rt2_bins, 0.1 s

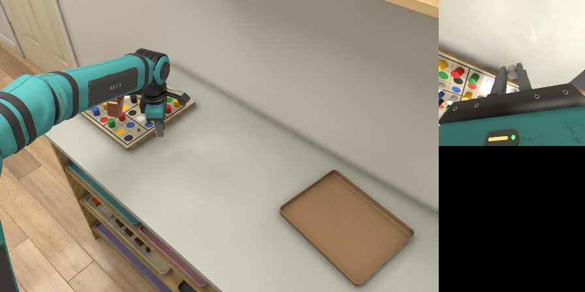R 579 423 80, 1 -1 -100, -45 -89 0, 21. Camera 364 -394 886, 31 61 -73, 89 -45 0

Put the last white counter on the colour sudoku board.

0 120 142 127 128 128 128 226
